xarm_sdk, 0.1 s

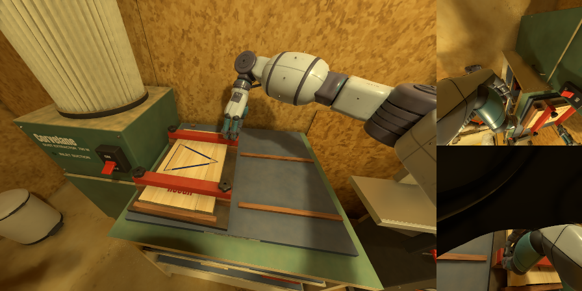R 748 -69 909, 0 0 -100, -85 53 0, 27, tips 22 34 153, 30 80 154, 5 82 154. L 297 474 912, 51 -86 0, 0 0 100, 45, tips 21 -25 153, 30 -90 154, 6 -90 155. Base. Head 0 40. Camera 258 0 1255, 77 0 -64, 0 -100 0
right.set_servo_cartesian([748.3, -68.8, 908.6, 179.9, -0.2, -121.9])
right.set_gripper_position(191)
right.move_thumb(21.6, 34.1, 152.7)
right.move_index(29.7, 80.3, 154.4)
right.move_middle(5.4, 82.2, 154.2)
left.set_servo_cartesian([296.6, 473.9, 912.0, 90.0, -0.2, 30.7])
left.set_gripper_position(323)
left.move_thumb(21.5, -24.8, 152.7)
left.move_index(30.0, -90.4, 154.4)
left.move_middle(6.2, -90.5, 154.9)
base.move(0.0, 0.0, 0.0)
head.move(-0.1, 40.1)

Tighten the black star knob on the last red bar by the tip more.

right.set_servo_cartesian([748.4, -67.8, 908.7, 179.9, -0.2, -137.9])
right.set_gripper_position(86)
right.move_thumb(24.6, 66.1, 141.7)
right.move_index(29.7, 58.3, 147.3)
right.move_middle(6.4, 71.2, 150.2)
left.set_servo_cartesian([296.6, 473.6, 912.1, 90.0, -0.2, 30.7])
left.move_index(30.1, -90.9, 154.7)
left.move_middle(6.2, -90.8, 154.4)
base.move(-0.1, 0.0, 0.0)
